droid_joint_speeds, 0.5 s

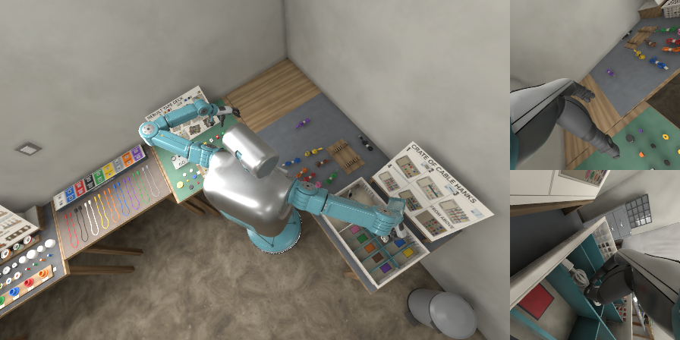R joints 54 85 -101 73 73 -74 113, 140 -682 60, -35 21 -91, -53 -85 0, 3, tips 16 35 124, 16 60 126, 6 45 63. L joints 44 107 -45 133 99 -41 -4, 348 345 308, 0 0 -100, -83 56 0, 96, tips 15 12 123, 21 -106 124, 4 -106 125. Torso joints 375. Base. Camera -209 -330 1450, 27 32 -91, 45 -88 -17

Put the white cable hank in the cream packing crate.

[0.02, 0.02, 0.02, 0.01, -0.01, -0.03, -0.02, 0.84, 0.000, -0.021, 0.001, -0.002, 0.020, 0.001, 0.000, -0.002, 0.008, 0.00, 0.00, 0.00, 0.00, 0.00, 0.00, 0.00, 0.00, 0.000, 0.000, 0.000, 0.000, 0.000, 0.000, 0.000, 0.000, 0.000, 0.000, 0.000, 0.000, 0.000]
